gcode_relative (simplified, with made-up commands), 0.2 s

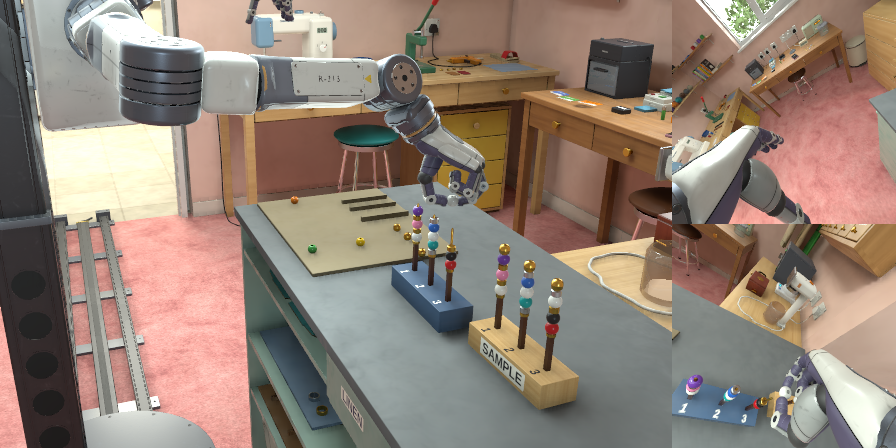R 518 -534 196, 0 0 -100, 96 -28 0, 5, tips 18 32 106, 18 60 108, 7 45 64, -10 41 58, -22 42 52. L 500 375 385, 0 0 -100, -96 -29 0, 96, tips 15 12 123, 21 -106 124, 4 -106 125, -13 -107 122, -28 -104 102. Base. Camera -22 -1452 591, 33 87 -37, 93 -36 0

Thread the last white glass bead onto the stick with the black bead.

T1 G91 G1 X1.1 Y-1.9 Z-12.6 A0.3 B-0.2 C-0.6 S0.0
T1 M100 (thumb) -1.1 -0.2 0.9
